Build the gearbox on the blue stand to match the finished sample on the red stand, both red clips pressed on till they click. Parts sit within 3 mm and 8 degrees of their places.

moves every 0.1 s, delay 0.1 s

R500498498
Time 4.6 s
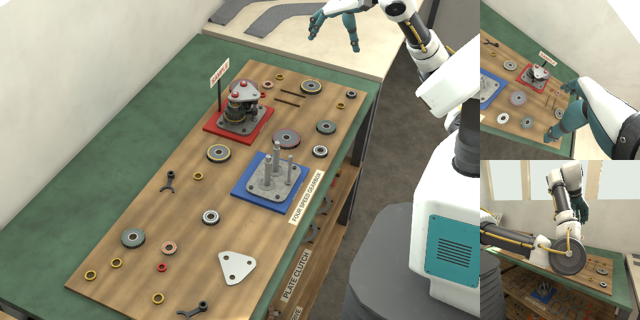C545 R561692547500600500414500551096t515488623i521606624m504606625r487607622l472604602e629708533

R498501501
R494505506
R489513514
R484521520
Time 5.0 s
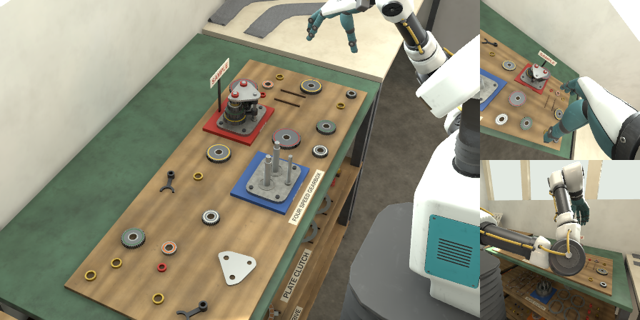C545 R559694550500600500414500551096t515488623i521606624m504606625r487607622l472604602e626711533

R479529527500501500500
R475534533501502500500
R473539536501504500500
R474540536501505500500
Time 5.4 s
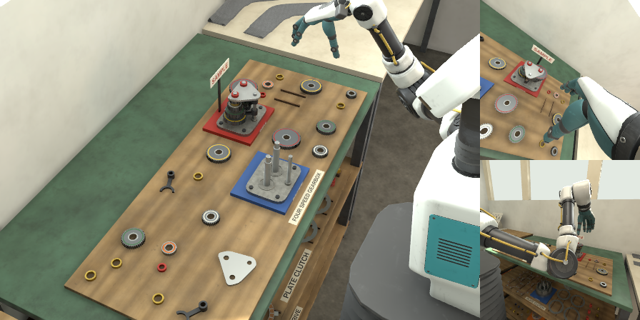C545 R549708564500600499415500553096t515488623i521606624m504606625r487607622l472604602e614722528

R474541536501507500500
R475542535501508500500
R475543534501510500500
R475543534502512500500
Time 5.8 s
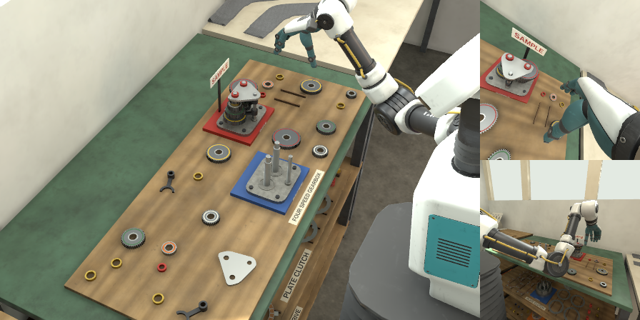C545 R539726579500600498422501562096t515488623i521606624m504606625r487607622l472604602e601729522

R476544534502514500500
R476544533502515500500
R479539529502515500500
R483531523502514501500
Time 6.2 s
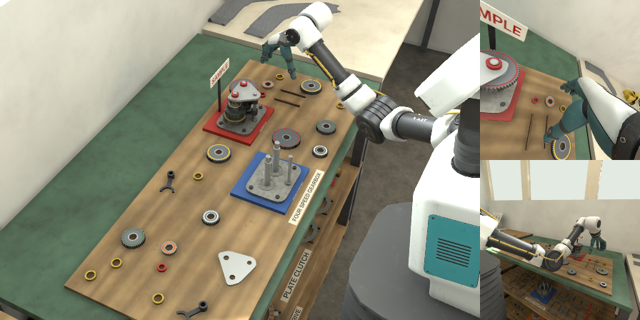C545 R529745592501600499435501576096t515488623i521606624m504606625r487607622l472604602e589730517

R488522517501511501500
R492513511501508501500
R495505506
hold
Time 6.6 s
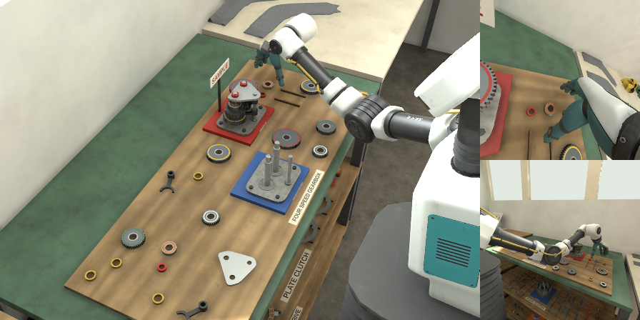C545 R525752598500600499444501583096t515488623i521606624m504606625r487607622l472604602e583727515

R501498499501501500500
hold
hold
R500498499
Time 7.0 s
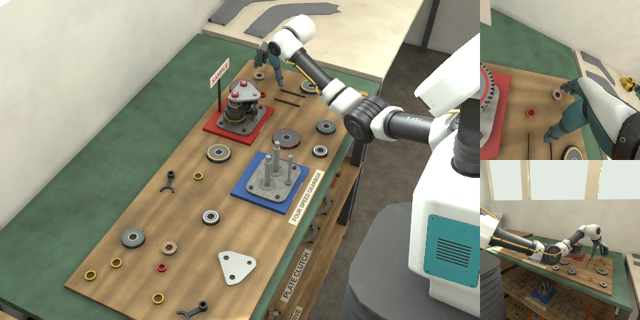C545 R525753598500600500445500584096t515488623i521606624m504606625r487607622l472604602e583727515

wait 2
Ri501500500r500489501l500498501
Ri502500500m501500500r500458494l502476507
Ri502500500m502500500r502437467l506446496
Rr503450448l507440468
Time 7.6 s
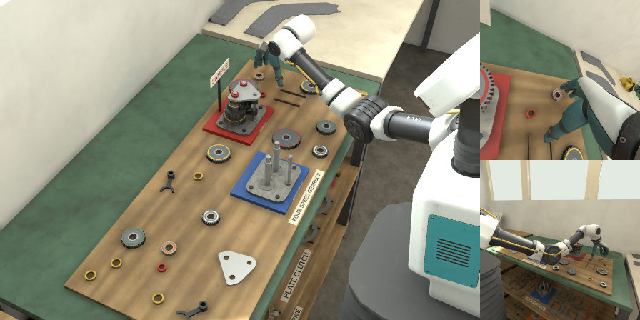C545 R525753598500600500445500584096t515488623i523605624m505606625r487576620l473588608e583727515

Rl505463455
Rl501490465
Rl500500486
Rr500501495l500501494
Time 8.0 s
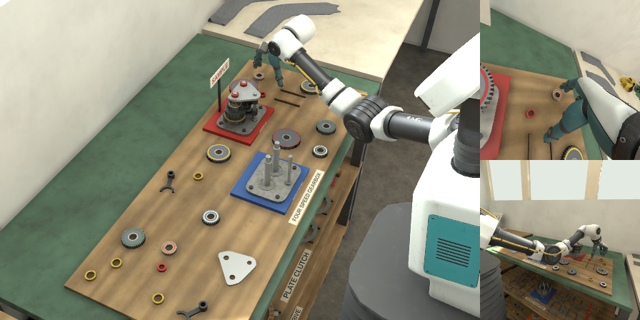C545 R525753598500600500445500584096t515488623i523606624m506606625r490539571l478538564e583727515

R505497501
R511496504500501500500
R521494508500503500500
R530493513500505500500
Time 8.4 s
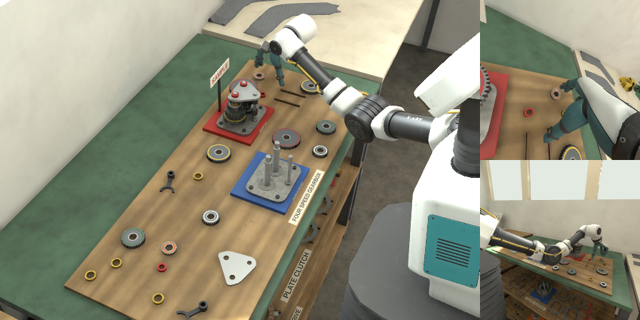C545 R528752600500600500446500584096t515488623i523606624m506606625r490540566l479539560e586728517

R539492518500506500500
R547491522500507500500
R552493524500507500500
R554494525500508500500
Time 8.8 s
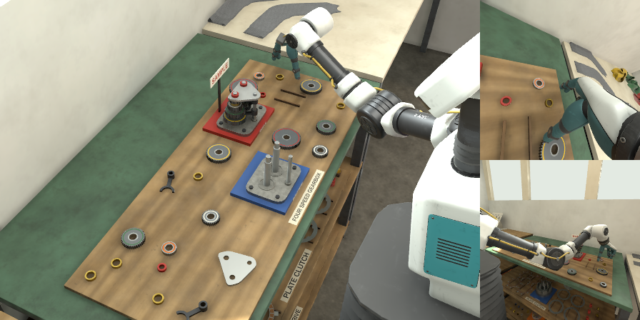C545 R545750608500600500454500589096t515488623i523606624m506606625r490540566l479539560e598727522

R553497524500508500500
R553499525500508500500
R553502525501508500500
R553504524501508500500
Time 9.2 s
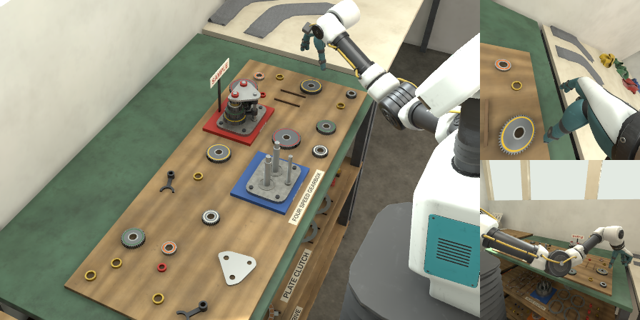C545 R566750618500600500464500593096t515488623i523606624m506606625r490540566l479539560e611724527

R548504521500507500500
R538503517500506500500
R523501510
R510500503
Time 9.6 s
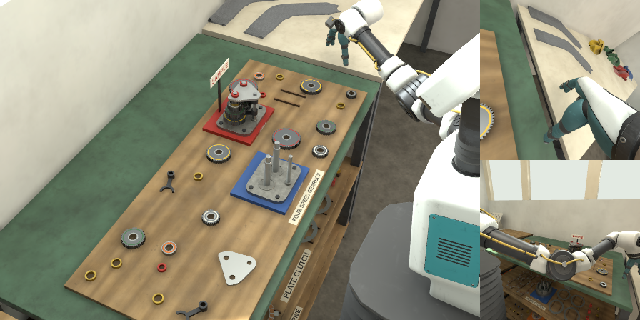C545 R584752627500600500472500596096t515488623i523606624m506606625r490540566l479539560e618721529

hold
hold
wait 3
R501497497
R501496496
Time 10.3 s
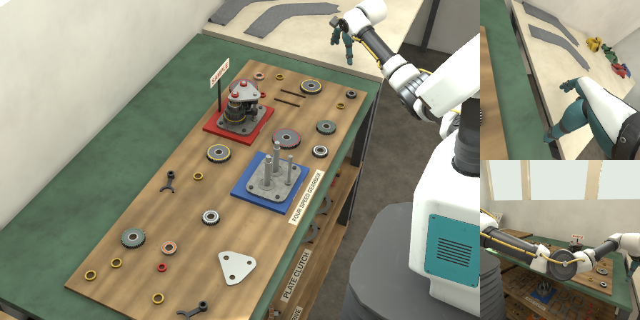C545 R585752628500600500473500596096t515488623i523606624m506606625r490540566l479539560e618721529

hold
hold
R501497498
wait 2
B500500505
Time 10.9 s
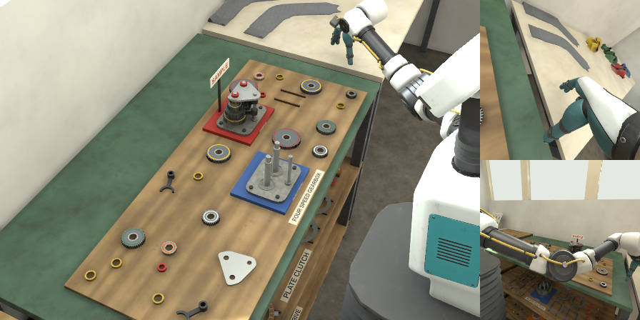C545 R585752627500600500473500596096t515488623i523606624m506606625r490540566l479539560e619721529

B500500519
B500500537
B500500553
B500500562
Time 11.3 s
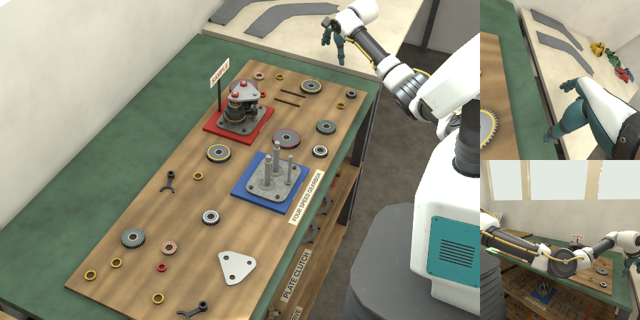C545 R570752625500600500466500594096t515488623i523606624m506606625r490540566l479539560e608721530

B500500566
B500500564
B500500554
B500500540
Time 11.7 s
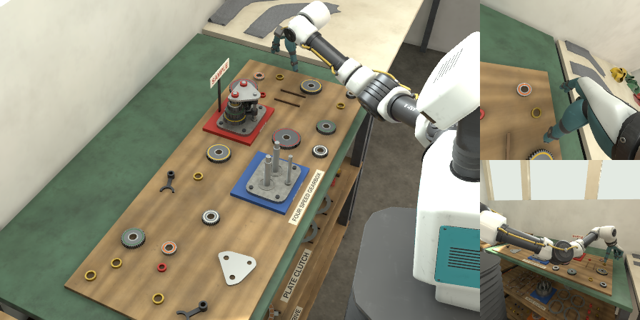C545 R530752614500600500449500586096t515488623i523606624m506606625r490540566l479539560e586721527

B500500523
hold
hold
B500500500
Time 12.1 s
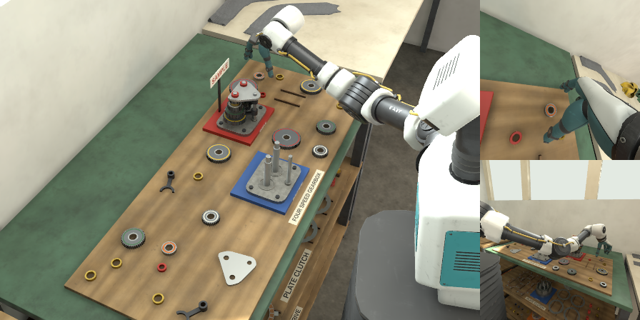C545 R519752609500600500444500583096t515488623i523606624m506606625r490540566l479539560e581721526

hold
hold
hold
hold
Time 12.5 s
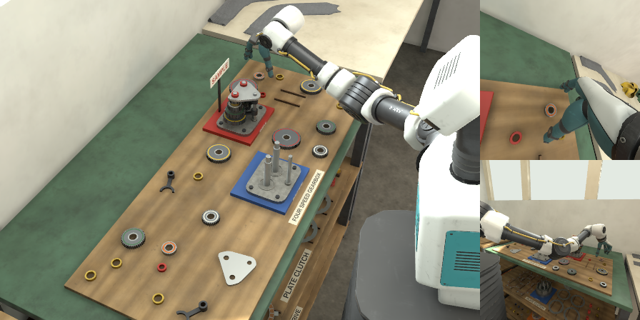C545 R518752609500600500444500583096t515488623i523606624m506606625r490540566l479539560e581721526

hold
R501500498t500511501i500485501m500488500
R501503499
R502505499500501500500t500514501i501488500m500488500
R502505499t500512500i501489500m500488500
R502509499t500512500i500488500m500488500
